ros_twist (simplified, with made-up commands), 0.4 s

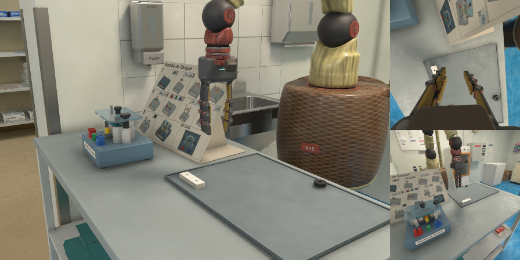R 552 -136 143, 0 0 -100, -85 53 0, 48. Camera 1337 393 401, -76 -58 -28, -61 79 0

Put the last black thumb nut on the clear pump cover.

twist: {linear: {x: -0.052, y: 0.191, z: -0.042}, angular: {x: -0.02, y: 0.00, z: 0.71}}
gripper: {position: 0.048}
